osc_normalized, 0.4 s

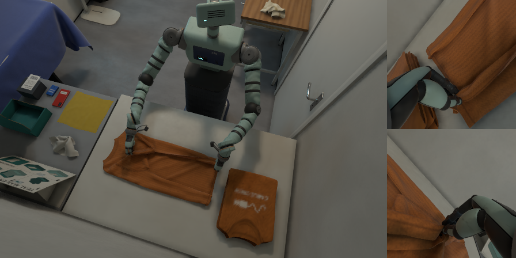R 753 -265 69, 46 4 -89, 88 9 46, 0, tips 11 32 105, 18 40 105, 4 41 105. L 659 234 41, -24 -1 -97, -97 -1 24, 0, tips 13 -31 105, 19 -42 105, 4 -40 105. Base. Camera 1042 201 1315, -40 -12 -91, -31 95 1

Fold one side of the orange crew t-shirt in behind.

[0.111, 0.003, -0.123, 0.007, -0.065, -0.057, 0.99, 0.000, 0.000, 0.000, 0.000, 0.000, 0.000, 0.000, 0.000, 0.000, 0.034, 0.002, -0.029, -0.003, 0.043, 0.001, 1.00, 0.000, 0.000, 0.000, 0.000, 0.000, 0.000, 0.000, 0.000, 0.000, 0.000, 0.000, 0.000]
